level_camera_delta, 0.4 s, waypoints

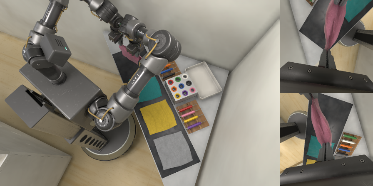R -68 957 608, 0 100 0, 65 0 76, 2. L -171 958 694, 0 100 1, -65 0 -76, 3. Base. Camera 1969, -5 93 35, 100 6 0

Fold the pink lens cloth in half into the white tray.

R500500499500500500502 L500500500500500500501 B500500399
